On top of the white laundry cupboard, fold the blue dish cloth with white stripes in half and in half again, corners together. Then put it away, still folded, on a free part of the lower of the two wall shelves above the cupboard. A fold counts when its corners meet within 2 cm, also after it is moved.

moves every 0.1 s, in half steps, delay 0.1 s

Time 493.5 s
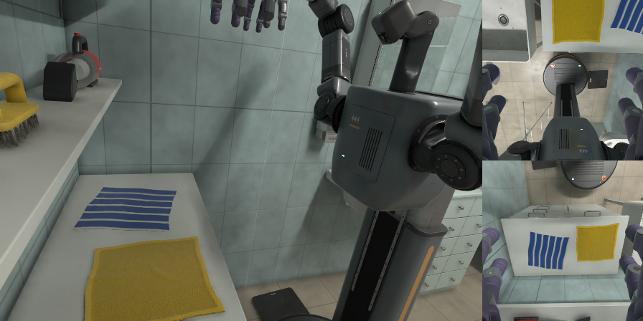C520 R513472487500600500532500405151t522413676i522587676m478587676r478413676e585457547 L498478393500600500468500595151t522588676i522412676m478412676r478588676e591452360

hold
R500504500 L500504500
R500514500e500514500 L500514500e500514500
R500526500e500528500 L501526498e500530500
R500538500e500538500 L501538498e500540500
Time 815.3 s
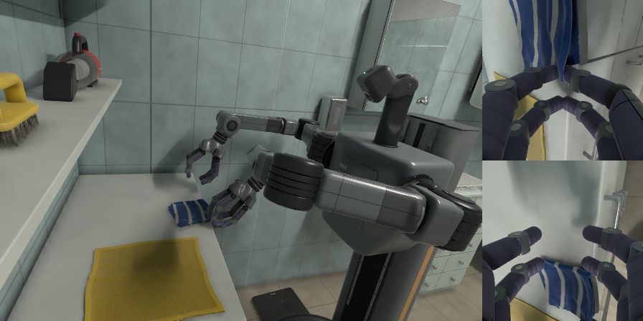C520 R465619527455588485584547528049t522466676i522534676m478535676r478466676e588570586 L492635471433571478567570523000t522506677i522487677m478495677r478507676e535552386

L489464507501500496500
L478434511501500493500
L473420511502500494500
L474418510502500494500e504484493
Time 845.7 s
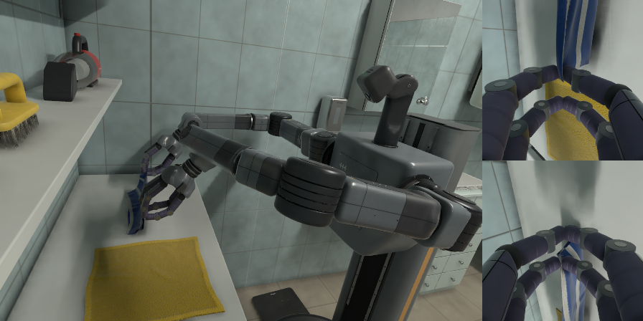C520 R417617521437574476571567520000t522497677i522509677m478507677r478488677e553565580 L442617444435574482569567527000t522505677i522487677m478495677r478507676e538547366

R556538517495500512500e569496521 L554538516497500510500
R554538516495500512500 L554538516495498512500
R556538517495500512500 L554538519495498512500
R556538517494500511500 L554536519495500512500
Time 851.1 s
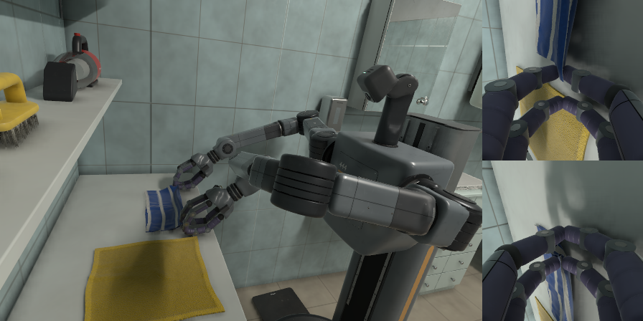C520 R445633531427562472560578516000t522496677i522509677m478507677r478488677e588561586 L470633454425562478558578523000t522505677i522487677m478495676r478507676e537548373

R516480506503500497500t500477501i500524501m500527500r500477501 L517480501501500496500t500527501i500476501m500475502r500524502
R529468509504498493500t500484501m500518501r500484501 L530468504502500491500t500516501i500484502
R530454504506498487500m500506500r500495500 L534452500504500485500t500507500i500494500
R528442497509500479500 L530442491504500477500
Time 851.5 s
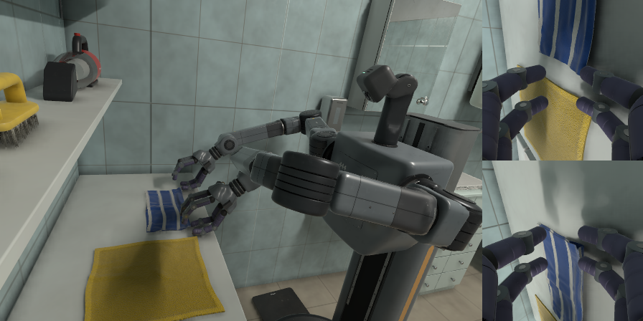C520 R447629532428564473562577517038t522472676i522529676m478530676r478470676e592560586 L473629454426564478560577524041t522530676i522470676m478472676r478528676e537546371

R519438487515500473500e483488502 L522440482504502470500t500499500
R511440478517498470500e458500504 L517442473507500467500
R501452467516498472500e435502503 L525456461514498470500i500501500
R496468458510500475500 L538476451522496474500
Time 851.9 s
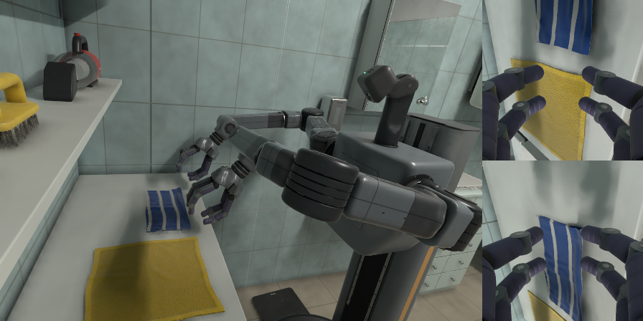C520 R453617531439577479573564523045t522468676i522532676m478533676r478468676e589558586 L480617452439577482573564526046t522532676i522467676m478468676r478532676e541542362

R491482451508500478500 L547492443526494478500
R489490447507500482500 L550502440529492480500
R488494446506500484500 L551504438529492480500
R487494447506500484500 L551504438529494480500
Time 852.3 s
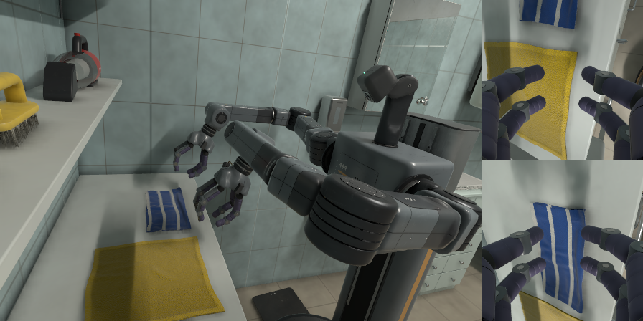C520 R453611520456588485584547528045t522468676i522532676m478533676r478468676e573559585 L490613440456590496582542539045t522532676i522468676m478468676r478532676e549547341

R488492449507500482500 L550506440528494482500
R488494449507500482500 L551506438528492482500
R488494449506500484500 L553506440529492480500
R488494449506500484500 L553506440529492480500
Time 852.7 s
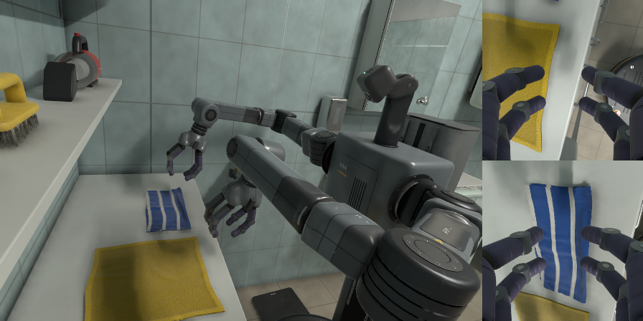C520 R451610511466593489588536530045t522468676i522532676m478533676r478468676e555563581 L501614429467593513584523549044t522532676i522468676m478468676r478532676e565557320

R489492447506500484500 L553508440529492480500
R488494449507500485500 L551506438531494481500
R488494449507500485500 L551506438531494481500
R488494449506500484500 L553508440529494480500
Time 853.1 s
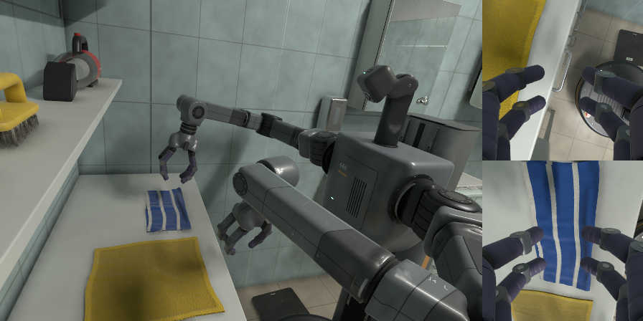C520 R448609498480598493593521531045t522468676i522532676m478533676r478468676e538567573 L514615415479591535582497557044t522532676i522468676m478468676r478532676e588566306

R488494449506500484500 L551508441529494480500
R488496449506500484500 L551506441529492480500
R490496450507500482500 L553508440529492480500
R490494453507500485500 L549508444527494483500
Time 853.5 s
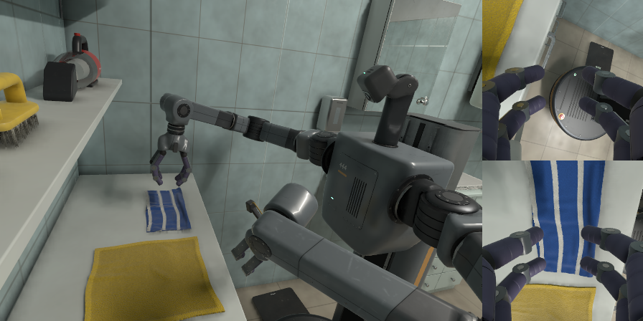C520 R446608488491600497594510532045t522468676i522532676m478533676r478468676e523570561 L525616404488585552578475558044t522532676i522468676m478468676r478532676e615571299

R493496471504500493500 L528504466516498490500
L509502489507500495500
R499500504
L499500504
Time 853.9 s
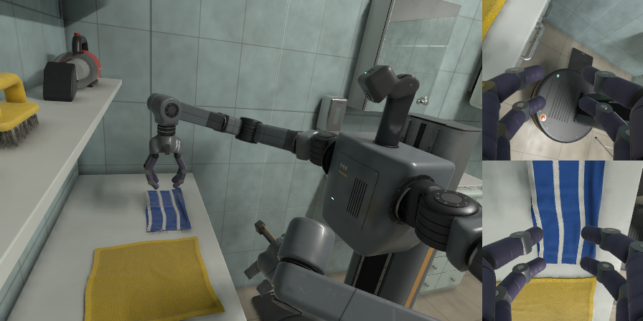C520 R445607480500600501595500532045t522468676i522532676m478533676r478468676e516571553 L533617395494576565573459555044t522532676i522468676m478468676r478532676e629570299

R501500498500500500500
hold
R499504504500492500500t500491500i500508500m500508500r500492500
R499510514500478500500t500483500i500517500m500516500r500483500e508496509
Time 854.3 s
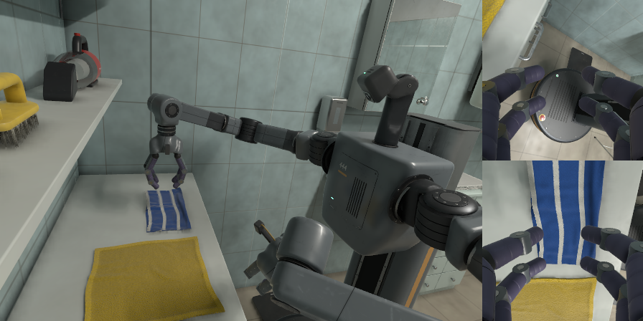C520 R445607480500600501595500532045t522468676i522532676m478533676r478468676e516571553 L533617395494576565572458555044t522532676i522468676m478468676r478532676e629570299

R501514521500468500500t500477500i500524500m500523500r500476500e511492515
R502514520500464500500t500475500i500526500m500526500r500474500e514498517
R502514517500462500500t500473500i500527500m500527500r500473500
R502514517500462500500t500483500m500519500
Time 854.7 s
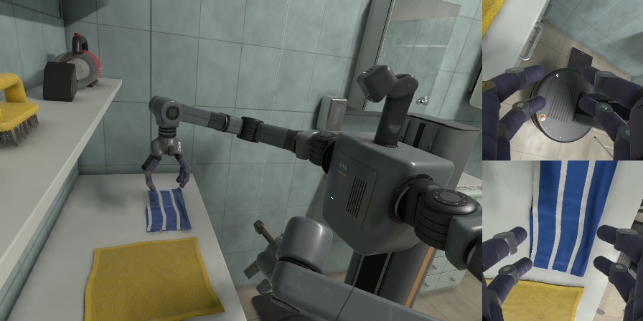C520 R445610484500600501586500552094t522443676i522556676m478556676r478444676e518570556 L533617396494576565572458555044t522532676i522468676m478468676r478532676e629570299

R502516520500464500500t500490499
R502514520498464499500
R502514520498464499500t500499500
R500514518500464500500t500501500
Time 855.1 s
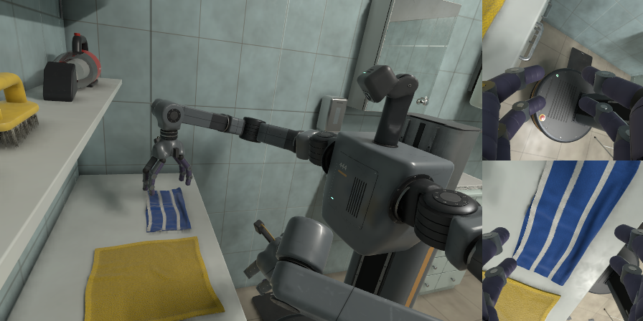C520 R445613488500600500567500574130t522425676i522574676m478574676r478426676e521571558 L533617396494576565572458555044t522532676i522468676m478468676r478532676e629570299

R500516518502464501500
R502516520500464500500
R502514520500464500500
R500514518500464500500
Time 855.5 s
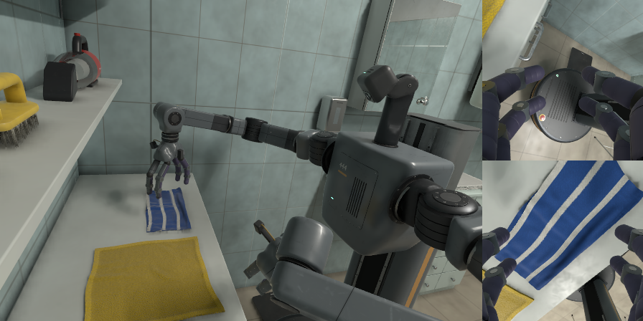C520 R445617492500600500544500590129t522426676i522574676m478574676r478426676e523571561 L533617395494576565572458555044t522532676i522468676m478468676r478532676e629570299

R500514518500464500500
R502514520500464500500
R502514520500464500500
R502516520500464500500
